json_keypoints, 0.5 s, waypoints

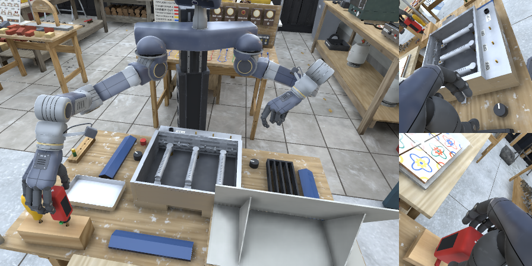R 617 -496 204, -3 -3 -100, 95 -30 -2, 63, tips 15 8 125, 21 86 126, 4 85 125, -13 86 122, -27 87 109. L 399 222 223, 0 0 -100, 0 100 0, 35, tips 15 -22 124, 24 -72 125, 6 -72 125, -10 -40 66, -21 -39 59. Base. Camera 1106 -228 761, -77 18 -61, 20 98 4
{"right": {"points": [620.3, -491.9, 324.1, 577.8, -483.4, 204.8, 656.6, -507.9, 203.6], "thumb": [15.0, 7.9, 124.6], "index": [20.7, 85.6, 125.9], "middle": [4.2, 85.2, 125.4], "ring": [-12.7, 85.8, 121.6], "little": [-27.2, 87.2, 109.2]}, "left": {"points": [399.5, 221.6, 342.8, 399.3, 248.8, 222.8, 399.4, 194.3, 222.8], "thumb": [14.8, -22.1, 124.1], "index": [23.8, -71.6, 124.9], "middle": [6.2, -71.8, 124.8], "ring": [-9.7, -39.9, 65.8], "little": [-21.5, -39.0, 59.5]}, "base": [0.0, 0.0, 0.000]}

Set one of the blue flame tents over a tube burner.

{"right": {"points": [620.2, -492.0, 360.9, 577.8, -483.4, 241.7, 656.6, -507.9, 240.4], "thumb": [15.1, 7.5, 124.6], "index": [20.7, 85.9, 125.9], "ring": [-12.7, 86.7, 121.6], "little": [-27.1, 87.8, 109.2]}, "left": {"points": [399.7, 220.9, 342.8, 399.3, 248.5, 223.0, 399.4, 194.4, 222.7], "thumb": [14.9, -22.7, 124.1], "index": [23.7, -70.6, 124.8], "middle": [6.1, -71.8, 124.8], "ring": [-9.8, -40.8, 65.2], "little": [-21.1, -39.1, 59.0]}, "base": [-0.3, -0.1, 0.000]}
